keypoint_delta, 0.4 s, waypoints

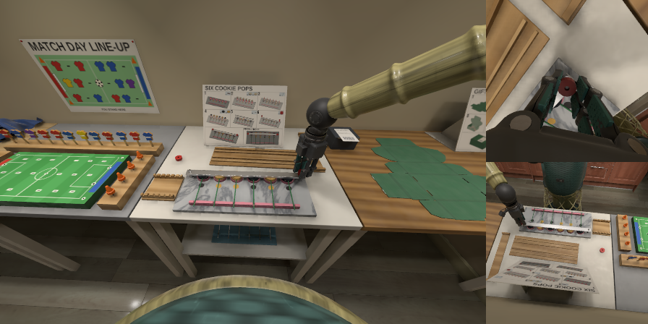R 230 433 449, 0 100 0, 35 0 -94, 27. Camera 503, 0 66 76, 100 0 0

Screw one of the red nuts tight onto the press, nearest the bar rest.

R500499500506501494496501506
